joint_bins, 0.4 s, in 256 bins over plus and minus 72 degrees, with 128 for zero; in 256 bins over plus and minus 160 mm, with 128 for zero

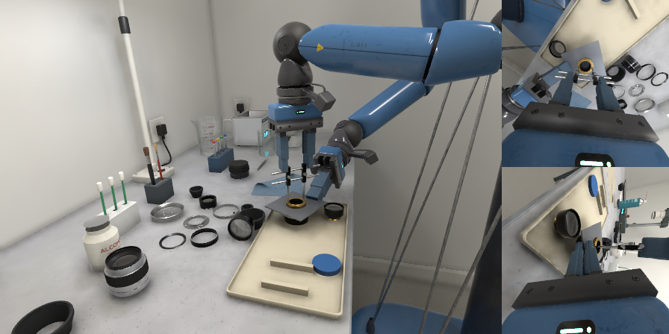R joints -5 -19 77 88 -38 -19, 375 -51 42, 60 67 -44, 30 32 90, 7. L joints -35 10 89 0 -99 -45, 422 -26 136, 0 0 -100, 98 18 0, 44. Torso joints 831. Base. Camera 544 517 330, -5 -94 -33, -99 8 -7

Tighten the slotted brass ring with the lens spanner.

129 127 129 126 127 129 59 128 128 129 128 127 128 87 128 128 128 128
